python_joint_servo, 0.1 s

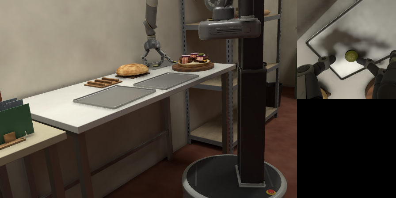R joints 25 66 -33 81 27 54 76, 496 -458 872, -2 -1 -100, -95 -32 2, 60, tips 0 -44 168, 30 124 157, 0 39 169, -30 125 156. Torso joints 884. Base. Camera 135 1706 1252, 18 -94 -28, -98 -17 -8
arm.servo_j([0.437, 1.148, -0.570, 1.405, 0.473, 0.943, 1.318])
arm.gripper.move(0.060)
arm.move_thumb(0.000, -0.044, 0.168)
arm.move_index(0.030, 0.124, 0.157)
arm.move_middle(0.000, 0.039, 0.169)
arm.move_ring(-0.030, 0.125, 0.156)
torso.move(0.884)
base.move(0.000, 0.000, 0.000)

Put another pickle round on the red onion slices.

arm.servo_j([0.421, 1.155, -0.609, 1.407, 0.506, 0.971, 1.437])
arm.gripper.move(0.050)
arm.move_thumb(0.000, -0.039, 0.161)
arm.move_middle(0.000, 0.035, 0.161)
